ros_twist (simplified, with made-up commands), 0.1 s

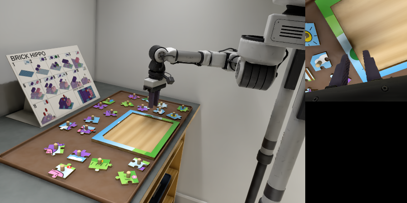R 614 -121 88, -1 0 -100, 21 98 0, 27. Base. Camera 273 839 482, 32 -88 -35, -92 -37 10

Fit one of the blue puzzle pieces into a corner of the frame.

twist: {linear: {x: 0.002, y: -0.248, z: -0.053}, angular: {x: -0.01, y: 0.00, z: -0.11}}
gripper: {position: 0.027}
cmd_vel: {linear: {x: 0.000, y: 0.000}, angular: {z: 0.00}}
